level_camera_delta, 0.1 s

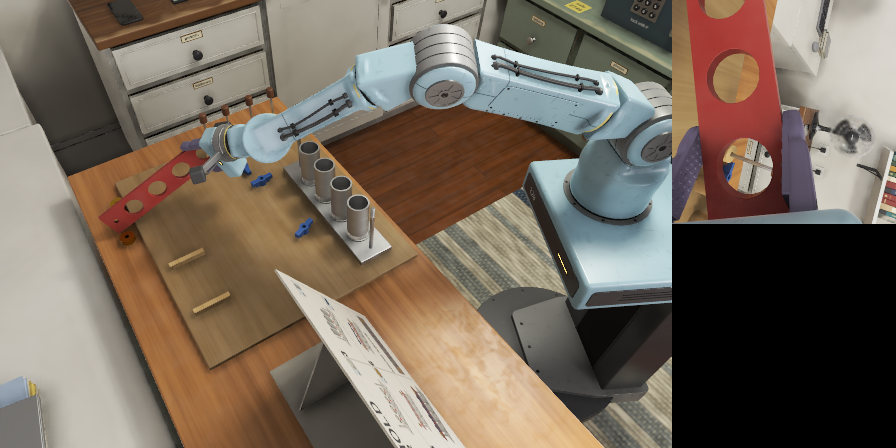R -300 698 789, -87 38 30, -41 -91 -6, 56. Camera 1703, -1 76 65, 100 2 0

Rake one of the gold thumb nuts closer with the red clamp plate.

R501500496500500500491
